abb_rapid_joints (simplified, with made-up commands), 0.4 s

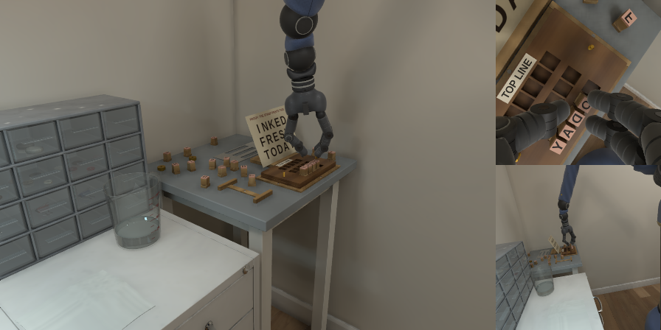R joints 14 128 -101 106 -17 17 -73, -79 -936 77, -20 -3 -98, -86 49 16, 17, tips 0 -21 177, 15 19 178, -15 19 178. Torso joints 677. Base. Camera 445 -89 409, -34 -87 -36, -93 37 -1
MoveAbsJ [13.9,128.1,-101.2,105.8,-17.0,16.6,-73.3], v10, fine, tool0;
g_MoveTo 17.1;
Set_thumb [0.0,-20.6,177.0];
Set_index [15.2,18.9,178.0];
Set_middle [-15.2,19.0,178.2];
Set_torso [677.1];
Set_base [0.0,0.0,0.0];

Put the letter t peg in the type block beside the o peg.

MoveAbsJ [10.2,129.0,-91.0,110.0,-17.0,11.0,-85.1], v300, fine, tool0;
g_MoveTo 16.7;
Set_thumb [0.0,-20.8,176.9];
Set_index [15.2,18.1,177.4];
Set_middle [-15.2,18.8,178.2];
